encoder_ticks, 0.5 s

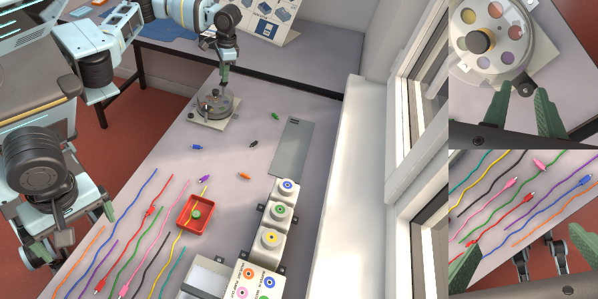R joints 144 10 -88 87 -72 96 -102, 499 9 199, 0 0 -100, 0 -100 0, 110. L joints 117 130 -78 107 98 -92 -140, 176 668 107, 0 -1 -100, -88 47 -1, 30. Torso joints 254. Base. Camera 858 3 732, -48 49 -73, 67 74 6
3692,2166,1046,3035,1225,3141,884,110,3374,3526,1160,3265,3159,996,456,30,254,0,0,2048

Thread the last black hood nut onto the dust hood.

3692,2166,1046,3035,1225,3141,884,110,3322,3576,1219,3448,3209,1026,1055,30,254,0,0,2048
